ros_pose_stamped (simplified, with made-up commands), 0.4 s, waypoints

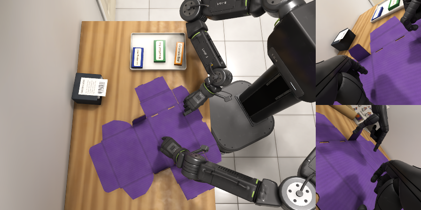R 434 -56 50, 21 4 -98, 95 21 21, 30, tips 13 10 91, 13 68 91, 5 37 62, -8 34 56, -18 33 50. L 579 44 73, 1 -1 -100, -33 94 -2, 54, tips 13 6 104, 13 -85 105, 5 -37 63, -8 -34 56, -18 -33 50. Base. Camera 666 109 1056, -11 -24 -96, -90 43 0
right_pose: {position: {x: 0.4345, y: -0.0556, z: 0.0496}, orientation: {x: 0.624, y: 0.774, z: 0.082, w: 0.068}}
right_gripper: {position: 0.0298}
right_thumb: {thumb_x: 0.0130, thumb_y: 0.0100, thumb_z: 0.0907}
right_index: {index_x: 0.0131, index_y: 0.0682, index_z: 0.0910}
right_middle: {middle_x: 0.0052, middle_y: 0.0367, middle_z: 0.0624}
right_ring: {ring_x: -0.0083, ring_y: 0.0338, ring_z: 0.0558}
right_little: {little_x: -0.0181, little_y: 0.0330, little_z: 0.0503}
left_pose: {position: {x: 0.5790, y: 0.0444, z: 0.0732}, orientation: {x: -0.168, y: 0.986, z: -0.008, w: 0.003}}
left_gripper: {position: 0.0538}
left_thumb: {thumb_x: 0.0128, thumb_y: 0.0057, thumb_z: 0.1044}
left_index: {index_x: 0.0129, index_y: -0.0845, index_z: 0.1053}
left_middle: {middle_x: 0.0051, middle_y: -0.0369, middle_z: 0.0625}
left_ring: {ring_x: -0.0085, ring_y: -0.0341, ring_z: 0.0557}
left_little: {little_x: -0.0179, little_y: -0.0328, little_z: 0.0501}
base: {forward: 0.0000, left: 0.0000, turn_left: 0.000}

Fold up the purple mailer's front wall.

right_pose: {position: {x: 0.4070, y: -0.0537, z: 0.0140}, orientation: {x: 0.628, y: 0.771, z: 0.078, w: 0.067}}
right_gripper: {position: 0.0306}
right_thumb: {thumb_x: 0.0119, thumb_y: 0.0087, thumb_z: 0.0899}
right_index: {index_x: 0.0130, index_y: 0.0688, index_z: 0.0911}
right_middle: {middle_x: 0.0055, middle_y: 0.0367, middle_z: 0.0627}
right_ring: {ring_x: -0.0083, ring_y: 0.0334, ring_z: 0.0553}
right_little: {little_x: -0.0172, little_y: 0.0323, little_z: 0.0496}
left_pose: {position: {x: 0.5726, y: 0.0427, z: 0.0134}, orientation: {x: -0.157, y: 0.988, z: -0.003, w: 0.000}}
left_gripper: {position: 0.0535}
left_thumb: {thumb_x: 0.0128, thumb_y: 0.0059, thumb_z: 0.1046}
left_index: {index_x: 0.0129, index_y: -0.0845, index_z: 0.1055}
left_middle: {middle_x: 0.0059, middle_y: -0.0369, middle_z: 0.0627}
left_ring: {ring_x: -0.0086, ring_y: -0.0344, ring_z: 0.0557}
left_little: {little_x: -0.0173, little_y: -0.0328, little_z: 0.0501}
base: {forward: 0.0009, left: 0.0004, turn_left: 0.001}
